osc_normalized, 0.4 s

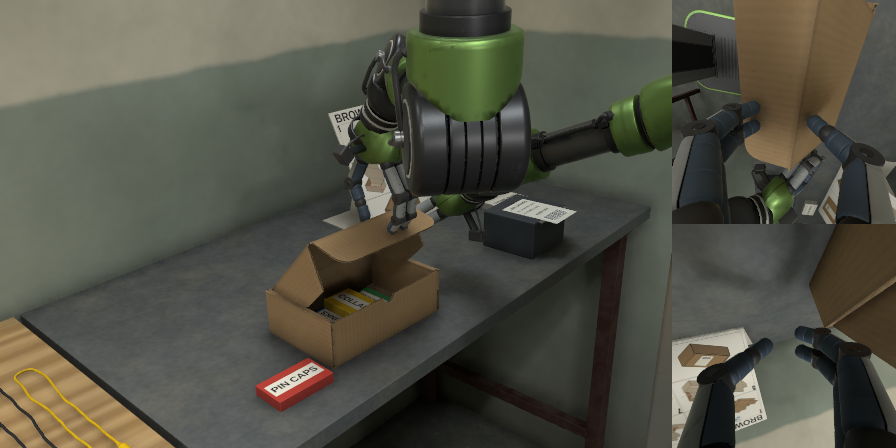R 531 -124 91, 71 33 -62, -26 94 20, 24, tips 0 -21 145, 12 20 146, -12 19 146. L 428 28 186, -4 0 -100, 99 9 -4, 52, tips 0 35 146, 12 -34 147, -12 -34 147. Base. Camera -328 653 575, 75 -54 -38, -60 -80 -5

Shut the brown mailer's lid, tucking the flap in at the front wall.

[0.298, 0.219, 0.001, 0.231, 0.439, 0.235, 0.63, 0.000, 0.000, 0.000, 0.000, 0.000, 0.000, 0.000, 0.000, 0.000, 0.002, 0.000, -0.001, 0.000, 0.000, 0.000, 0.18, 0.000, 0.000, 0.000, 0.000, 0.000, 0.000, 0.000, 0.000, 0.000, 0.000, 0.000, 0.000]
